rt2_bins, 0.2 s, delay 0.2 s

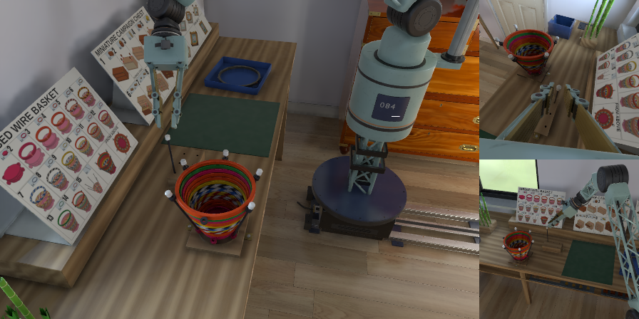R 674 -731 226, 69 16 -71, 23 -97 0, 27. Base. Camera 1506 -341 859, -74 -15 -66, -20 98 0

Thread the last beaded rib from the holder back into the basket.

0 136 130 119 128 128 128 216 128 128 128
